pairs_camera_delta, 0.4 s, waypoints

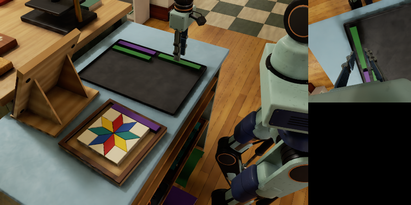R 100 -195 1104, 0 72 70, -49 61 -63, 35. Base. Camera 689, 0 -72 -70

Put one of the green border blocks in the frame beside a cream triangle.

position x=+0 y=+17 z=+15 rotation rx=+0.2 ry=-0.3 rz=-0.3
